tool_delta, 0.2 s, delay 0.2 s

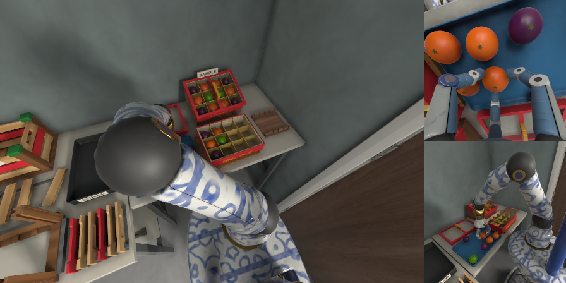R -163 627 347, 0 100 0, -92 0 40, 43, tips 0 -30 146, 25 15 146, -26 15 146. Base. Head -16 56. Camera 671, 0 83 56, 100 0 0

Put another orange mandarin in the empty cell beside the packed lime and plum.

R489481442500500497485t500507498i491495497m510495496 B500500500
